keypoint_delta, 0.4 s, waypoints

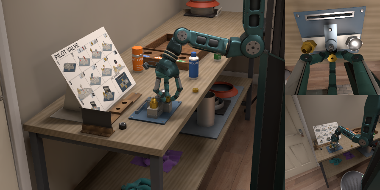R 75 717 1597, 1 100 0, 84 -1 55, 21, tips 0 -19 151, 16 9 151, -16 9 151. Base. Camera 1636, -1 40 91, 100 3 0

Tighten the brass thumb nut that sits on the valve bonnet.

R501499500506500515487501483t500506497i490494495m511494495 B500500500
